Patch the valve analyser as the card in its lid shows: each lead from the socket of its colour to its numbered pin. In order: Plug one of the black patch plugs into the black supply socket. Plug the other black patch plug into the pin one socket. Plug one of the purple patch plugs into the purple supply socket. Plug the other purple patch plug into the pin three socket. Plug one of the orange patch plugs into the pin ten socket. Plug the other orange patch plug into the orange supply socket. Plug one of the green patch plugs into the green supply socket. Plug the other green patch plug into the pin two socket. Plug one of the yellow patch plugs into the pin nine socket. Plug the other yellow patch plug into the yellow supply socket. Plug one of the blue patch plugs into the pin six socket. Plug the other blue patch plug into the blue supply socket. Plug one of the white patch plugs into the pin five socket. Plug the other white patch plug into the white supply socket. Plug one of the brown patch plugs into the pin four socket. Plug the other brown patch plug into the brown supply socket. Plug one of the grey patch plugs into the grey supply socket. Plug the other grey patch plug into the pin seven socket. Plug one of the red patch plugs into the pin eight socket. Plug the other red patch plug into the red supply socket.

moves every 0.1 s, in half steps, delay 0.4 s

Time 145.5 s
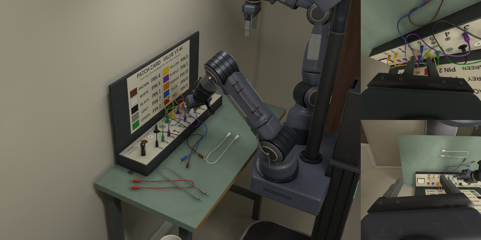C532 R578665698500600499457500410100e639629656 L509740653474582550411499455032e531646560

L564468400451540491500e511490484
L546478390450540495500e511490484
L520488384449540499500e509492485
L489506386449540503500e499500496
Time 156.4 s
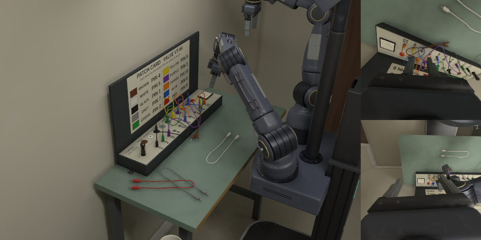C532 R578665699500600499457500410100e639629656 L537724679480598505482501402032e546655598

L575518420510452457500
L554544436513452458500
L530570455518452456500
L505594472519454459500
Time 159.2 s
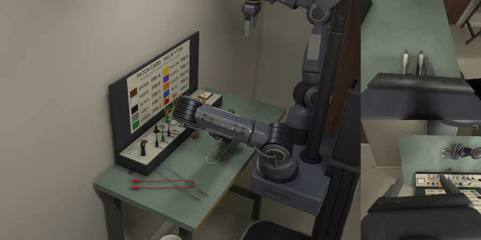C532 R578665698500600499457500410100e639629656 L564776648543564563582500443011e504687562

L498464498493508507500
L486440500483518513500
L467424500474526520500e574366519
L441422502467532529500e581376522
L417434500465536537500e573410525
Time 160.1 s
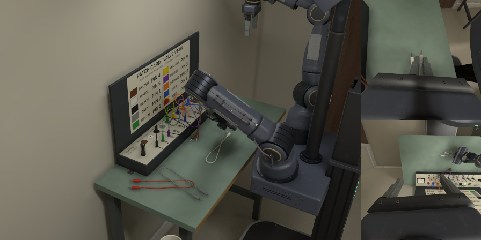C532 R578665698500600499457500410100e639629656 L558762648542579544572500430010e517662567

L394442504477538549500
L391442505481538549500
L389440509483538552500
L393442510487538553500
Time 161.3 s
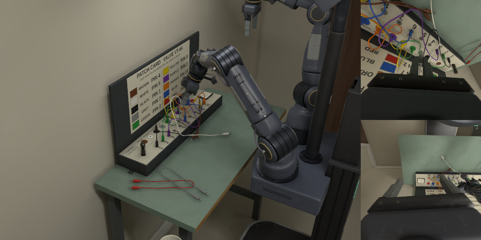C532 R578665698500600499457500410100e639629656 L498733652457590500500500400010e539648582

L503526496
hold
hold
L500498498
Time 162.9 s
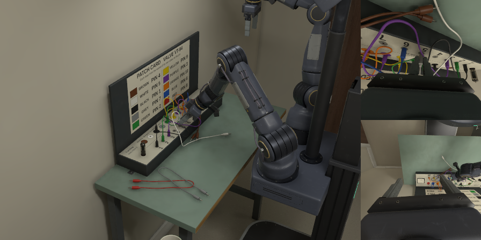C532 R578665698500600499457500410100e639629656 L497758653436576513481500402010e545654595

L501514496
L501502496
L501500496
hold
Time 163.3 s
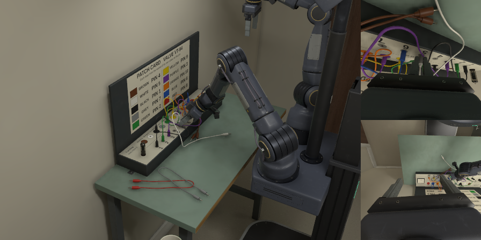C532 R578665698500600500457500410100e639629656 L497759653434574513481500402010e544655597

L500500498
hold
L500500498500500498514
hold
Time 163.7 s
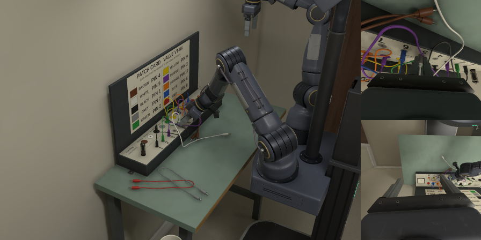C532 R577665699500600499457500410100e639629656 L497759653436576512481500402010e544654595

hold
hold
L503496496
L511484496
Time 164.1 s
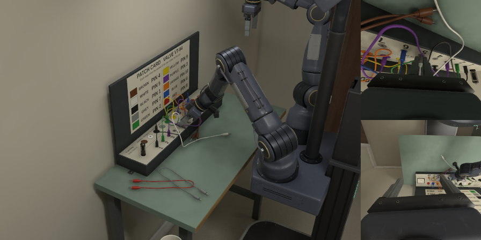C532 R578665699500600499457500410100e639629656 L497759653436576513481500402010e544654595

L521470494500500498500
L536452490498500498500
L547436488499498496508
L549422488498496487500
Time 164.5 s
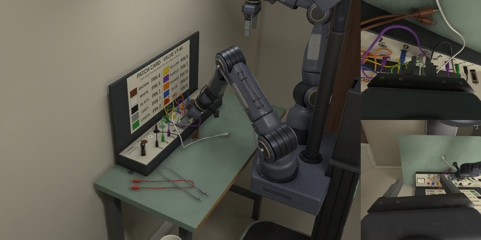C532 R578665699500600499457500410100e639629656 L497759653437577512481500402024e543654595

L543416487496494477500
L531410487493490460500
L528410489493486448500
L547440496494486440500
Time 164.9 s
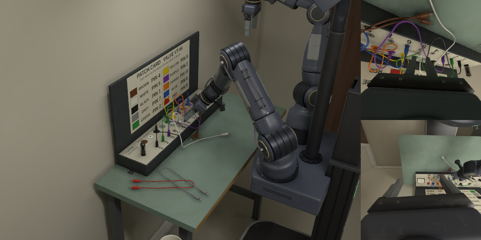C532 R578665699500600499457500410100e639629656 L505748651439578512482500402024e547648590

L573480503495486438500
L596504511495486436500
L603510512497484437500e459534511
L598522511499484439500
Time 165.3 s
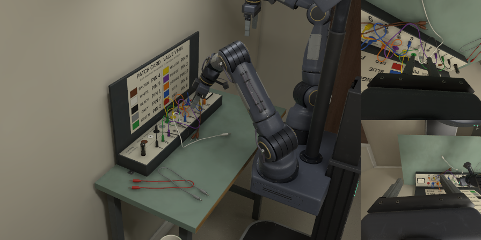C532 R578665698500600499457500410100e639629656 L512731649463593505489500401032e544643577

L588536509500484439500
L572562508503484438500
L556582506505484438500
L546598504507484438500
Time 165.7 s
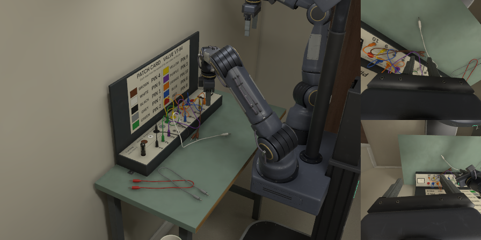C532 R578665699500600499457500410100e639629656 L531731652506600500499500400032e537647577

L542600503506484440500
L532592502507488448500
L520582501507490461500e442610496
L510564500506492475500e460584495
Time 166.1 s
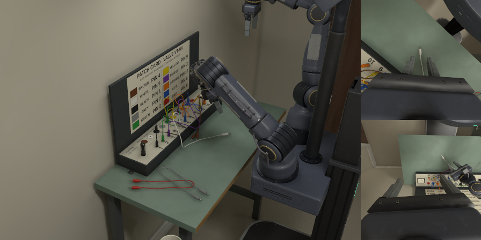C532 R578665699500600499457500410100e639629656 L545744654546588505510500401032e526658579

L504546499505494485500
L500522498
L500508498500500498500
L500500498
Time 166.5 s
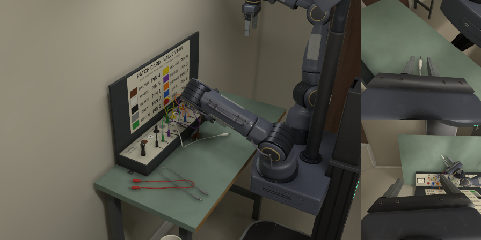C532 R578665699500600499457500410100e639629656 L550762654572568513518500402032e512679579

hold
L500500498500500500492
L502506498
L502516498
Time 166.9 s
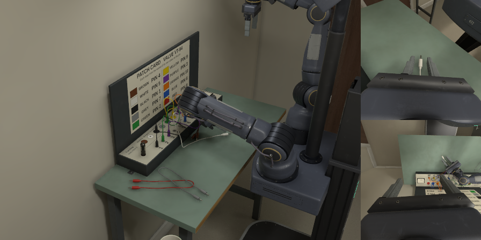C532 R578665698500600499457500410100e639629656 L550767654575564516520500402032e509687579

L503528496
L503536496500498500500
L503532496
L502524498
L500512498
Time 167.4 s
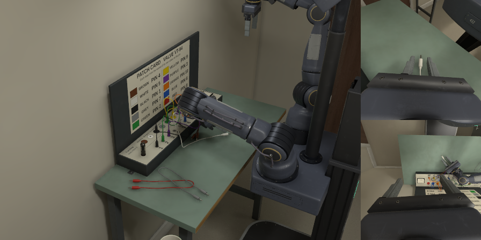C532 R578665698500600499457500410100e639629656 L551769654575564516520500402032e509688580

L500506498500498502476
hold
hold
L502500500500500500500
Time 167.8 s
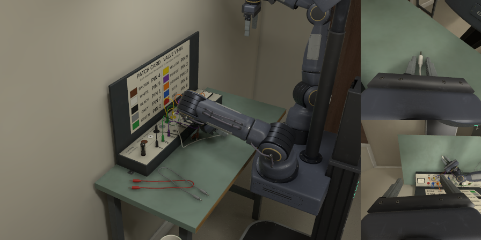C532 R578665698500600499457500410100e639629656 L551775654575564516521500402024e509692581

L502498500
L502486500499502504500
L500468498498504510500
L492438497497508518500
L481416493496510526500
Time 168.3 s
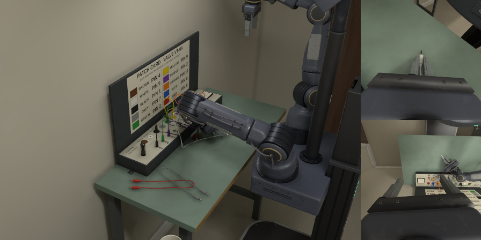C532 R578665698500600499457500410100e639629656 L551776654575564516521500402010e509692581

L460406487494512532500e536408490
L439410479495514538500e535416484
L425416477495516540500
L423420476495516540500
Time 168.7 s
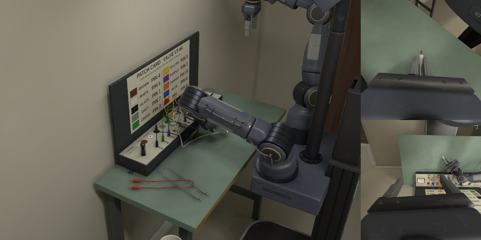C532 R578665699500600499457500410100e639629656 L550770654571569514519500402010e511685581

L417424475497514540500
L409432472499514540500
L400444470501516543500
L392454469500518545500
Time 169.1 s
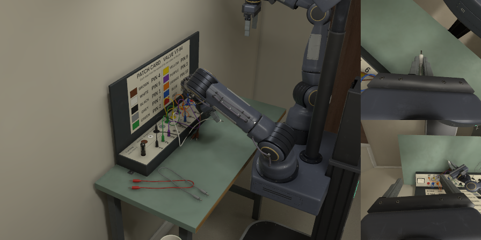C532 R578665698500600499457500410100e639629656 L539752651552585505510500400010e518667578

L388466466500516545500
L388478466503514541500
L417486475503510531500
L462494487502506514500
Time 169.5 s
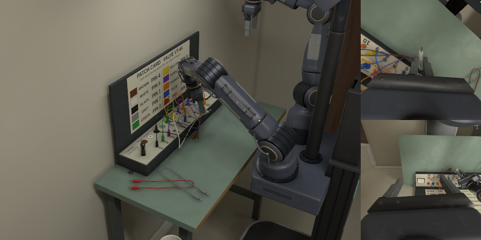C532 R578665698500600499457500410100e639629656 L521738646526596500499500400012e525656574

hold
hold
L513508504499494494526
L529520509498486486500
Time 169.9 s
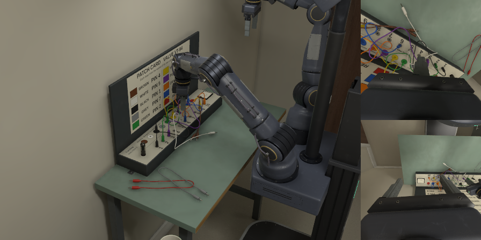C532 R578665698500600499457500410100e639629656 L499733640499600500489500401000e528651570

L551540519500476476500
L570554527500466465500
L582562531503460458500
L583564535506458456500
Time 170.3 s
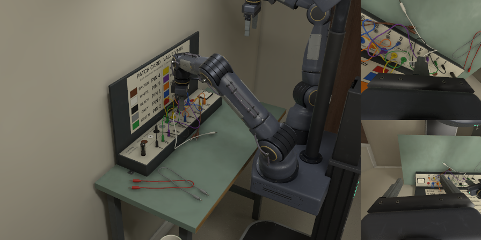C532 R578665698500600499457500410100e639629656 L499733640499600500489500401000e528652570

L583562537510458457500
L581562537512458457500
L564564527512466466500
L543566520513474474500
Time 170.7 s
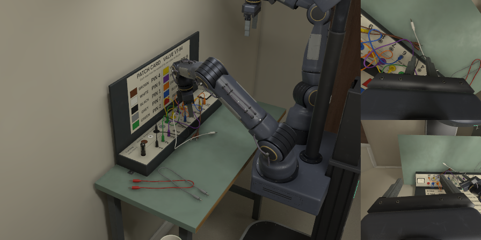C532 R578665699500600499457500410100e639629656 L512743645521598502511500401026e524658575

L523556510509484485500
L508542501505492493500e478536496
L502524498
hold
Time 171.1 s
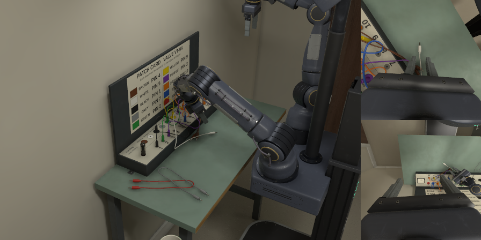C532 R578665698500600499457500410100e639629656 L527757652545588518538499408026e518666576

hold
L500498498500500500500
L502500498500500500496
L511502504500500498500
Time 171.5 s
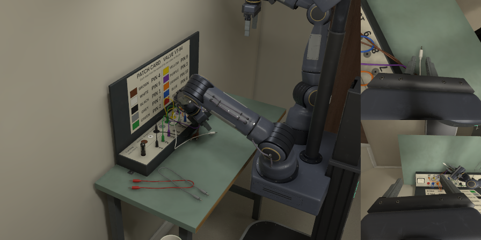C532 R578665698500600499457500410100e639629656 L530766654550583525545500411026e513674575

L523502508500502498500
L530504511502504498500
L529504511502504498500
L517502507
L508500501
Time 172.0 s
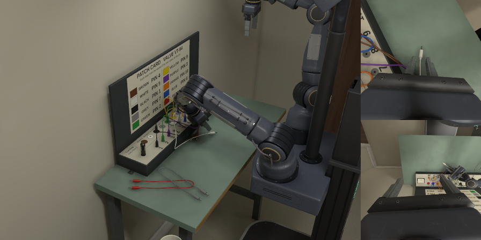C532 R578665698500600499457500410100e639629656 L531767654550583525545500411026e513674575

hold
hold
hold
hold
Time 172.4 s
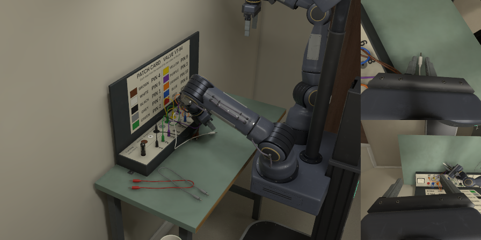C532 R578665698500600499457500410100e639629656 L536767657552582525543500410022e514675578

L500508498500500500497
L502518498500500500497
L502528498
L500530500500498500500
L500528500
L500524498
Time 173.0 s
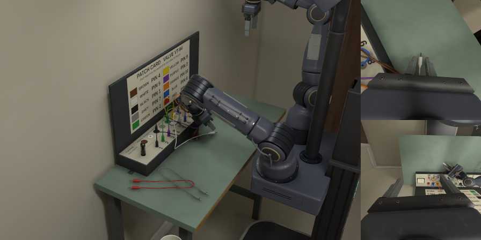C532 R578665698500600499457500410100e639629656 L536768657552582525543500410022e514675578

L500514498
L500508498500500500481
hold
hold
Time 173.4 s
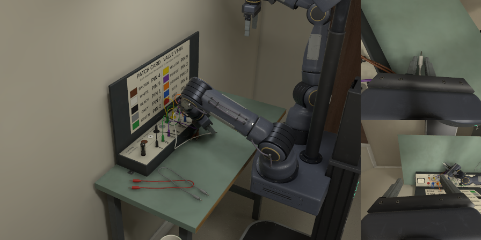C532 R578665698500600499457500410100e639629656 L536774657552582525544500410019e513679580

hold
L500496498
L500484498499502504500
L500466498496504510500
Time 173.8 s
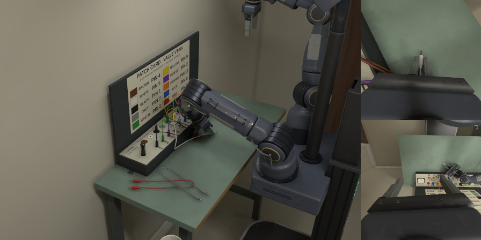C532 R578665698500600499457500410100e639629656 L536776657552582525544499410010e512680580

L495438495493510517500
L483416491490516525500
L462404483488520534500e549422500
L445404476485522540500e549428496
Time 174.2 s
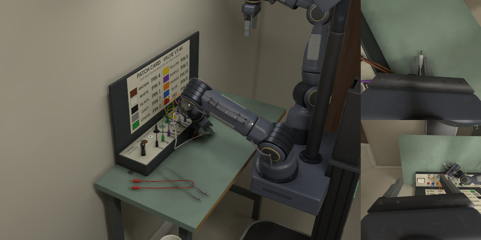C532 R577665698500600499457500410100e639629656 L536774657551583524543500410010e513679580

L432408472487522542500
L426412471488524545500
L416418467490524547500
L409428464491526549500
